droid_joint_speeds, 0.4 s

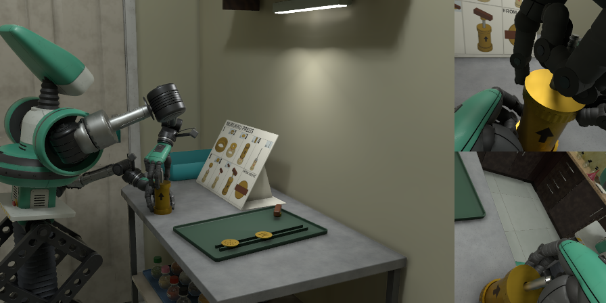R joints 123 24 -120 98 -48 100 30, 383 -111 958, 0 2 -100, -86 -52 -1, 54, tips 15 12 124, 24 82 126, 6 80 125, -10 40 60, -21 39 54. L joints 23 25 -48 122 27 -54 64, 387 -109 866, -15 -72 -68, -98 21 0, 38, tips 15 -10 125, 14 -83 125, 6 -44 64, -10 -40 58, -21 -40 52. Torso joints 238. Base. Camera -368 -1594 1424, 56 80 -21, 82 -57 0

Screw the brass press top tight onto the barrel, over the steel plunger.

[-0.04, 0.03, -0.02, -0.03, 0.05, -0.08, 0.13, 0.60, 0.005, 0.041, -0.018, -0.001, -0.020, -0.007, -0.001, -0.020, -0.007, 0.001, 0.004, -0.007, -0.001, 0.004, -0.005, 0.00, 0.00, 0.00, -0.01, 0.01, 0.00, 0.00, 0.75, 0.000, 0.000, 0.000, 0.000, 0.000, 0.000, 0.000, -0.003, -0.004, 0.001, -0.002, -0.003, -0.002, -0.003, -0.003, 0.000, 0.000, 0.000, 0.000]
